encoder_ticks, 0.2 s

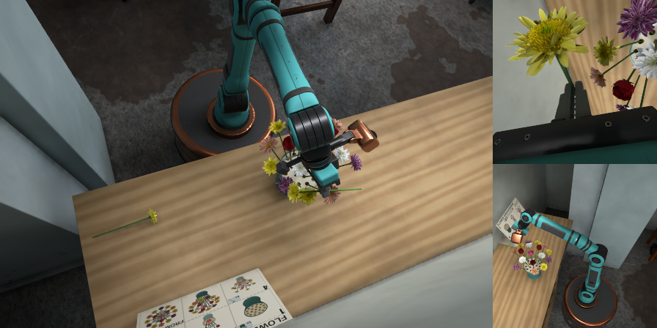R joints 19 -1 80 19 75 -100, 710 -152 1195, 51 16 -85, -86 21 -47, 4. Base. Camera 763 -525 1968, -26 28 -92, 52 85 11
2267,2038,2953,2263,2904,909,4,0,0,2048

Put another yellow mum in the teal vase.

2267,2038,2953,2263,2904,909,6,11,54,2049
